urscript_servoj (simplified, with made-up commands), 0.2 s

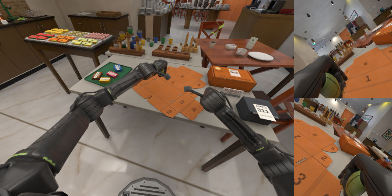R joints 40 39 -40 116 4 -97 71, 544 -259 848, 32 -9 -94, 80 -52 31, 0, tips 21 44 80, 17 46 124, 6 43 74, -10 40 66, -23 39 59. L joints 69 11 -62 66 28 -36 35, 715 -43 906, 49 -26 -83, -75 37 -55, 0, tips 21 -44 80, 17 -48 125, 6 -44 74, -10 -41 66, -22 -38 60. Torso joints 312. Base. Head 6 45. Camera 104 6 1283, 70 7 -71, 10 -99 0
right: servoj([0.7001, 0.6723, -0.7066, 2.0290, 0.0741, -1.6991, 1.2367])
right: rq_move(255)
right: set_thumb([0.021, 0.044, 0.080])
right: set_index([0.017, 0.046, 0.124])
right: set_middle([0.006, 0.043, 0.074])
right: set_ring([-0.010, 0.040, 0.066])
right: set_little([-0.023, 0.039, 0.059])
left: servoj([1.1999, 0.1849, -1.0854, 1.1482, 0.4876, -0.6370, 0.6151])
left: rq_move(255)
left: set_thumb([0.021, -0.044, 0.080])
left: set_index([0.017, -0.048, 0.125])
left: set_middle([0.006, -0.044, 0.074])
left: set_ring([-0.010, -0.041, 0.066])
left: set_little([-0.022, -0.038, 0.060])
set_torso([0.312])
set_base([0.000, 0.000, 0.0000])
set_head([0.1030, 0.7856])

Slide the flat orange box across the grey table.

right: servoj([0.7000, 0.6725, -0.7064, 2.0299, 0.0744, -1.6993, 1.2367])
right: set_index([0.017, 0.047, 0.125])
left: servoj([1.0961, 0.1530, -1.0739, 1.0538, 0.3790, -0.4360, 0.6093])
left: set_index([0.018, -0.048, 0.125])
left: set_little([-0.021, -0.039, 0.060])
set_head([0.1014, 0.7850])
